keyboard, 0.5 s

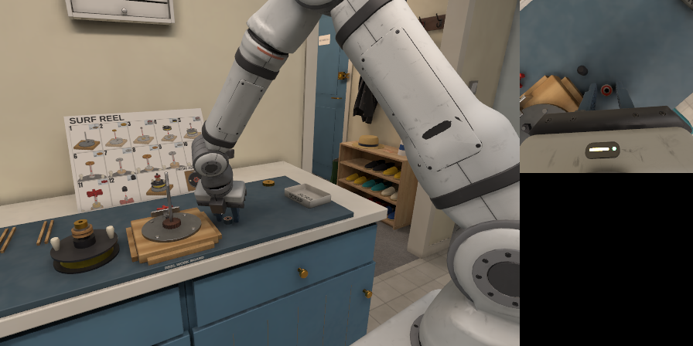R -86 349 699, 8 87 49, 99 0 -15, 35. Camera 381, 0 31 95, 100 1 0

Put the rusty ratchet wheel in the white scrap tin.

> a5 r34 s3
